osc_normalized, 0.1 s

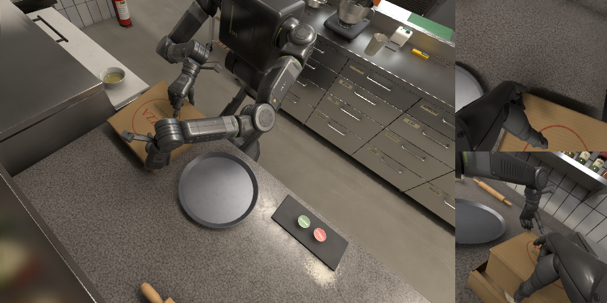R 432 63 116, 25 23 -94, 92 26 30, 74, tips 15 -14 122, 15 105 124, 6 43 74, -10 41 66, -22 39 60. L 629 111 86, -17 -76 -63, -56 -45 70, 72, tips 15 12 123, 17 -107 123, 6 -44 74, -10 -41 66, -21 -39 60. Base. Camera 756 532 765, -43 -30 -85, -71 69 12

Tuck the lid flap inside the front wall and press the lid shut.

[-0.003, -0.002, -0.029, -0.008, 0.029, -0.012, -0.22, 0.000, 0.000, 0.000, 0.000, 0.000, 0.000, 0.000, 0.000, 0.000, 0.000, 0.000, 0.000, 0.000, 0.000, 0.000, 0.000, 0.000, 0.000, 0.000, 0.000, 0.000, -0.20, 0.000, 0.000, 0.000, -0.006, 0.004, -0.004, 0.000, 0.000, 0.000, 0.000, 0.000, 0.000, 0.000, 0.000, 0.000, 0.000, 0.000, 0.000]
